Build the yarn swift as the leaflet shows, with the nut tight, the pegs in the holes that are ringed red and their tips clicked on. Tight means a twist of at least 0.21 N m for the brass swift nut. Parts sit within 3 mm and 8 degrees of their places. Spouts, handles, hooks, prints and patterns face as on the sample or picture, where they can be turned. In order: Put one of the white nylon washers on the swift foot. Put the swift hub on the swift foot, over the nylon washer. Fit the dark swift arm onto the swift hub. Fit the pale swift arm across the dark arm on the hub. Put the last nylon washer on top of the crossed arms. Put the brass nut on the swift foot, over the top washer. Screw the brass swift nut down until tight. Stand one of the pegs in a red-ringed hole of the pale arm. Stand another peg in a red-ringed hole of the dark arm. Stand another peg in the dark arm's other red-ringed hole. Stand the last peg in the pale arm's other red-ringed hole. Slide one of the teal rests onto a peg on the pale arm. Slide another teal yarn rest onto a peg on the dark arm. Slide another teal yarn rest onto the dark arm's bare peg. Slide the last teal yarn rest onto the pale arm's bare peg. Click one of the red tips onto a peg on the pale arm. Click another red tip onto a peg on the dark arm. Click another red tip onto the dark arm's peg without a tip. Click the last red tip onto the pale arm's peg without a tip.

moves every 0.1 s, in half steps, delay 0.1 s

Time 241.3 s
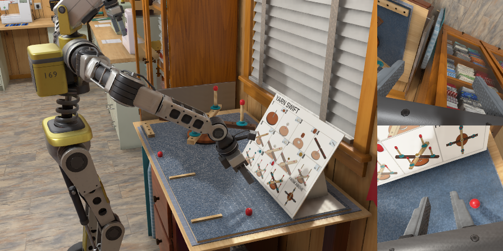C523 R543675538550586509519500402033e452593530 L416591750523597511457500591110e345576764

R497528420502504498500
R498534448500504498500
R499538474e523514515
R502524492e519506513
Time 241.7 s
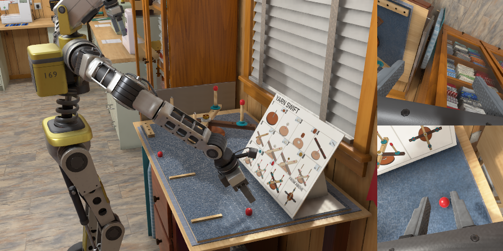C523 R542682523551586508515500401033e454595532 L416591750523597511457500591110e345576764

hold
hold
hold
R500502502
hold
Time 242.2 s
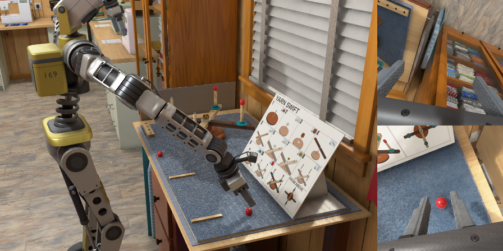C523 R542684523551586508515500401033e457596533 L416591750523597511457500590110e345576764

R500510502
R498524504
R498534504
R500536502
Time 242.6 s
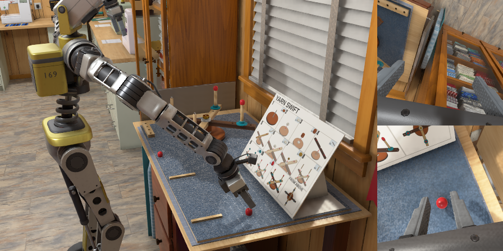C523 R542686523551586508515500401033e457597534 L416591750523597511457500590110e345576764

R500534502
R500530500
R500522500
hold
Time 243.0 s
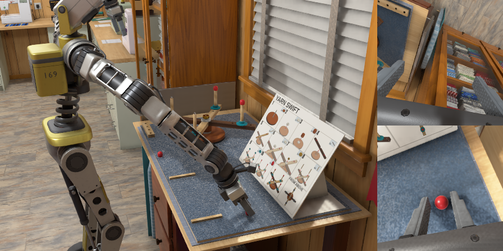C523 R542694524551586508515500401033e460602537 L416591750523597511457500590110e345576764

R498502500
R500502500500500500467
hold
hold
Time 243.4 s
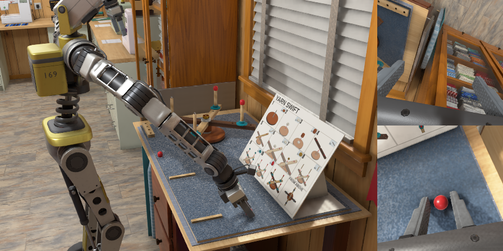C523 R542695524551585508515500401031e460603538 L416591750523597511457500590110e345576764

hold
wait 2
R498482502
R494462510
R481454529500498502500
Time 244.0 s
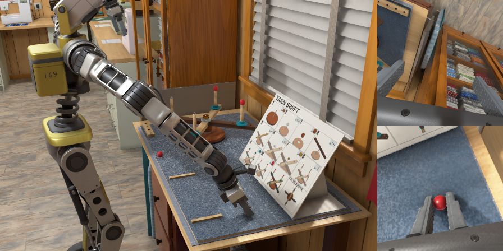C523 R542694524551585508515500401020e460602537 L416592750523597511457500590110e344576764

R468458549500496502500
R459468564500494500500
R455476572500494500500
R453478578500494500500
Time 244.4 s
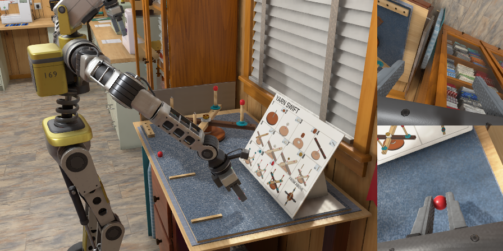C523 R536685533551586509518500402020e451593530 L416591750523597511457500590110e345576764

R452476584500494500500
R448474586500494500500
R448476586500494500500
R448476588502494500500
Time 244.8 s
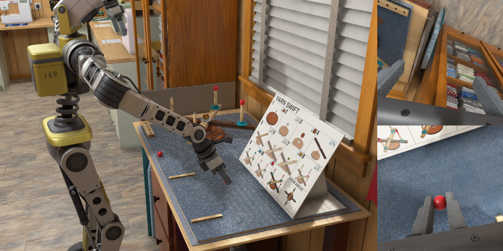C523 R525680551550586511522499402020e442592525 L416591750523597511457500590110e345576764

R446476588502494500500
R448476588500492500500
R448478588500492500500e498504502
R450478590500494502500e508508506
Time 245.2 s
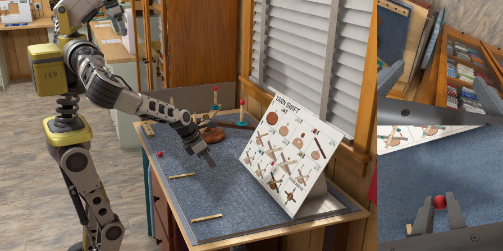C523 R514674570550585514527500404020e438591523 L416591750523597511457500590110e345576764

R452476590500494502500
R454474592500492500500
R456476594500492500500
R458476594500494500500
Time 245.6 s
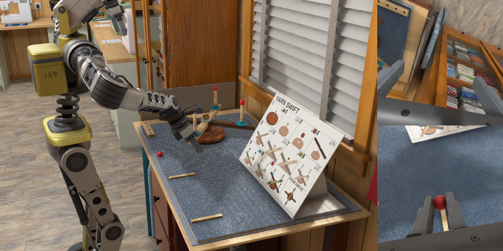C523 R503669590549586516532499405020e442592525 L416591750523597511457500590110e345576764

R460476594502494500500
R462476596502494502500
R464476596500494502500
R466476598500494500500e589492578
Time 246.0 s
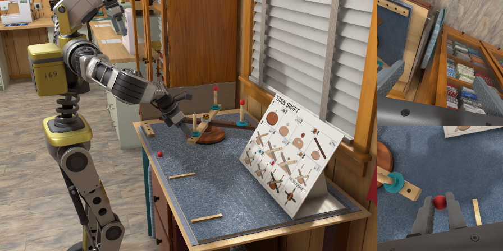C523 R494663610548585519536500407020e456592533 L416591750523597511457500590110e345576764

R466476598500492500500e586486588
R470476597500492500500e578488601
R472476597500494500500e569490607
R474474599500494500500e557492612
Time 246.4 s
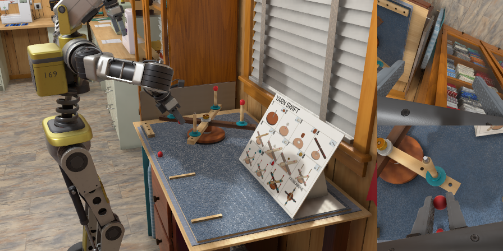C523 R487658631547586521541500409020e475590552 L416592750523597511457500590110e344576764

R472474599500492500500e545490614
R472476599502492500500e533488613
R472474599502494500500
R472476599500494502500
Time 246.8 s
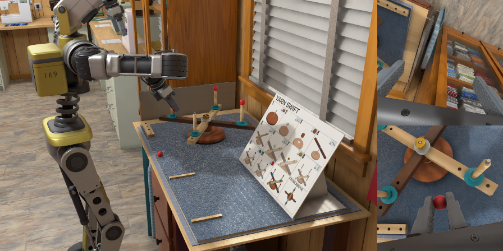C523 R481653653547585523545500411020e485587577 L416591750523597511457500590110e345576764

R472476599500492502500
R474476595500492500500
R476478587e492488590
R481490567502496500500e489492569
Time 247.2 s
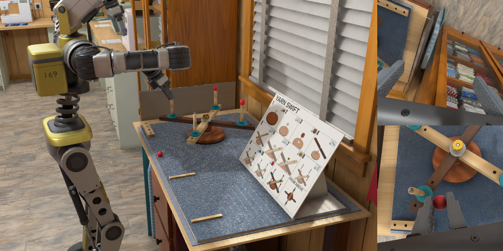C523 R475647674545586525549500413020e487586599 L416591750523597511457500590110e345576764

R490506540502496500500
R497514518
hold
R500502500
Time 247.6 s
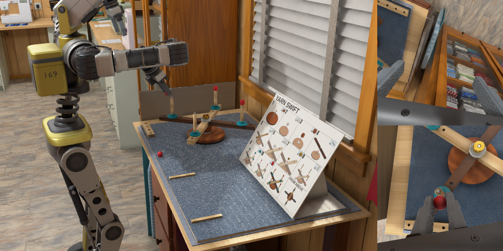C523 R473647684544586526551500414020e485586609 L416592750523597511457500590110e344576764

hold
hold
R510502506
R519504513
R521508515
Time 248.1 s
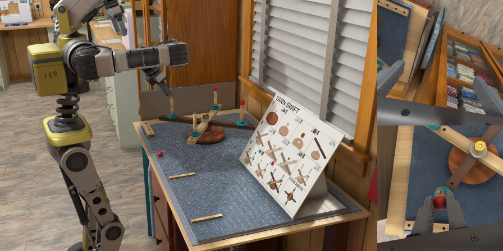C523 R473648685544586527551500414020e485586609 L416591750523597511457500590110e344576764

R515510513
R508512508
R504512502
R500514500
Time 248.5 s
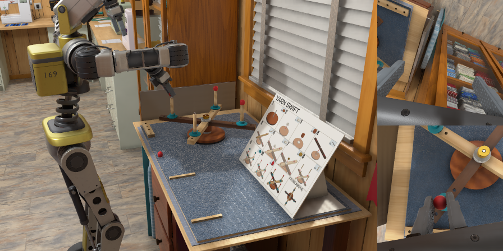C523 R477650687544586526551500414020e485588610 L416591750523597511457500590110e344576764

R500514498
R500512498
hold
hold
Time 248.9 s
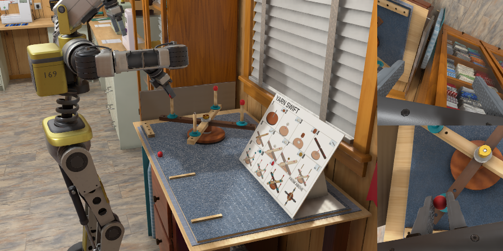C523 R477651688545585527551500414020e485589610 L415591750523597511457500590110e344576764

R500516498
R500522496
R500522496
hold
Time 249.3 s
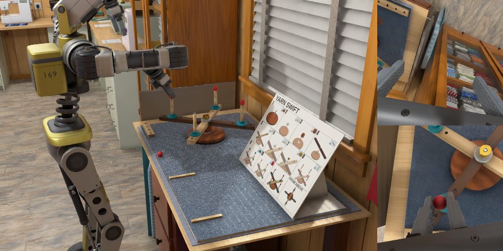C523 R477652687545585527551501414020e485589610 L415591750523597511457500590110e344576764

hold
hold
R500510498
R500506498498500502513
hold
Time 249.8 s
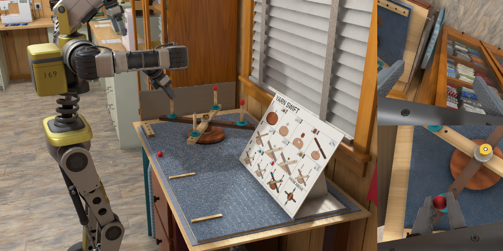C523 R477652687545585527551500414022e485589610 L415591750523597511457500590110e344576764

hold
hold
R500498500
hold
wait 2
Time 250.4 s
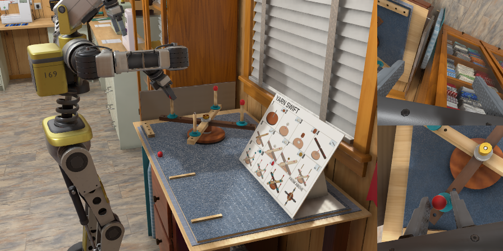C523 R477653687544586527551500414033e485590610 L416591750523597511457500590110e344576764

R488480493
R477460487
R479458487
R483470487500496500500
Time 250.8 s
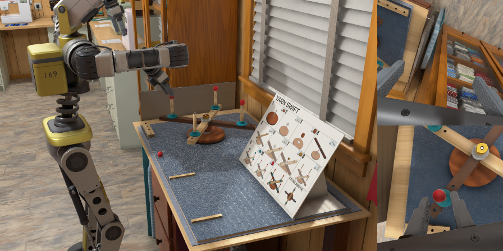C523 R474647685544585527551500414033e485587610 L416591750523597511457500591110e344576764

R491492478498486500500
R495512470498476500500e508494456
R494524462500468500500
R494528458500464500500
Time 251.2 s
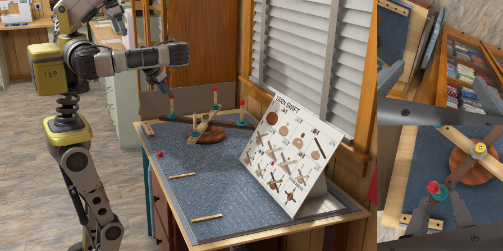C523 R472647680541586532562500421033e486585604 L416591750523597511457500591110e344576764

R494532456500464500500
R494530456500462500500
R492528454500462500500
R492528454500462500500
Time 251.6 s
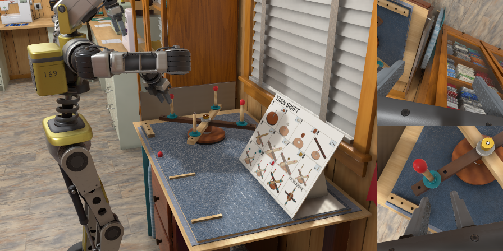C523 R471653671530586542581500442033e487587588 L416592750523597511457500591110e344576764

R494530454500462500500
R494530454500462500500e481496431
R492530454500462500500
R492528454500462500500
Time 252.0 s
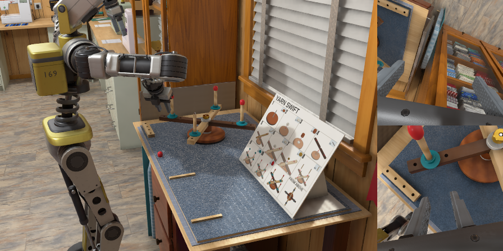C523 R469660661517585549594500467033e484588572 L416591750523597511457500591110e344576764

R494528454500464500500
R494528454500464500500
R492530452498462500500e474510447
R494530452498462500500e472518447
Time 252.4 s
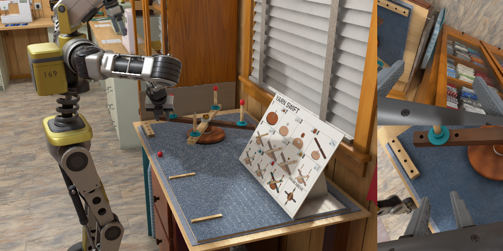C523 R467666651503585552600500494033e479587560 L416591750523597511457500591110e344575764

R494530452500462500500e470520451
R492528452500460500500e472516459
R492528450500460500500e474512465
R492530450500460500500e479510473
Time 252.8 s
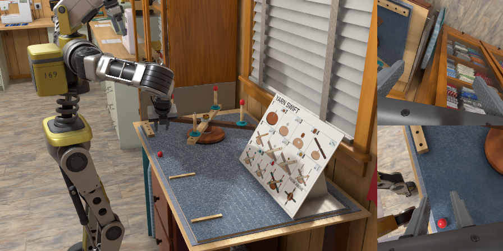C523 R466672640488585551597500523033e473591549 L416591750523597511457500590110e345576764

R492532450500460498500e479516477
R492534454500464498500e483518483
R495540466500474500500
R497542482500484500500
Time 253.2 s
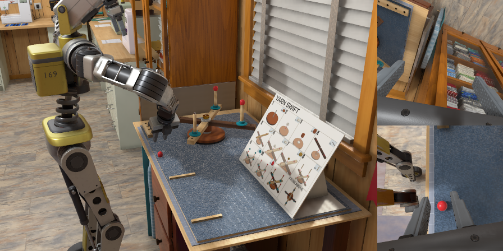C523 R464679630476585546588500547033e468594544 L416591750523597511457500591110e344576764

R500526494
hold
hold
R500500500
R500504500
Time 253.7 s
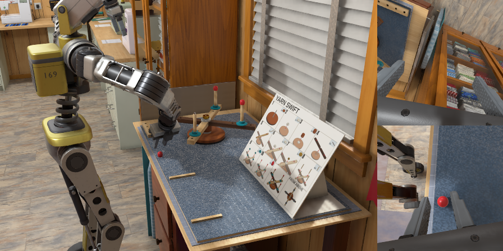C523 R464684628473585545586500551033e469597545 L416591750523597511457500590110e345576764

R500516502
R498530502
R498534502
R500534500
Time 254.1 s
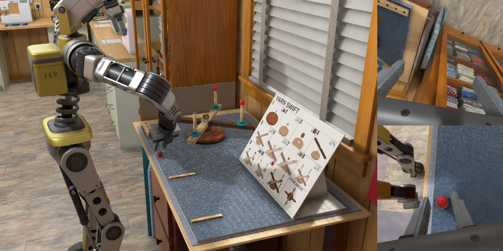C523 R464688629473585545586500552033e470598546 L416591750523597511457500590110e345576764

R500532500
R500528500
R500516502
R500506500
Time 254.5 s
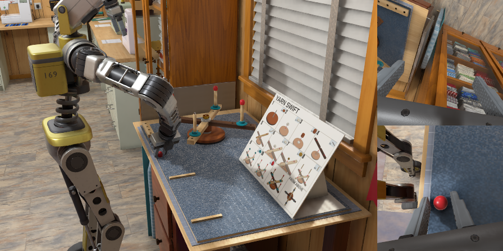C523 R464695629473585545586500552033e471601549 L416591750523597511457500590110e345576764

hold
R500502500500500500467
hold
hold
hold
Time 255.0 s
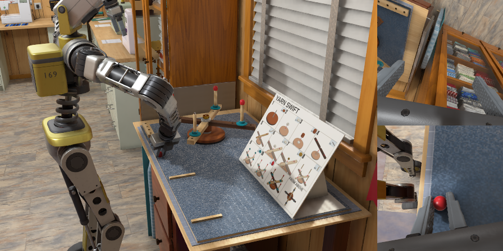C523 R464695629473585545586500552020e472602549 L416591750523597511457500591110e345576764

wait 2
R502478500
R506452500500502500500
R516424501500508500500
R530410503500514500500e481460473
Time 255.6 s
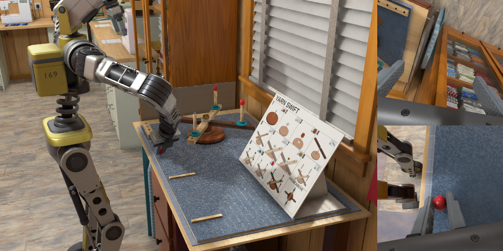C523 R464690629474585545586500551020e470599547 L416592750523597511457500590110e345576764

R548408506500522500500e481462475
R564414507500528500500
R572420507500532500500
R578424505500534500500
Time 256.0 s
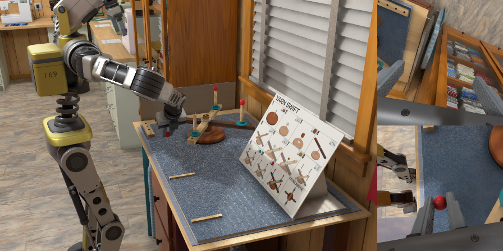C523 R474671630481586548593500537020e466592541 L416592750523597511457500590110e344576764

R580424507500536500500
R578426507500534500500
R570432505500532500500
R560444503500528500500
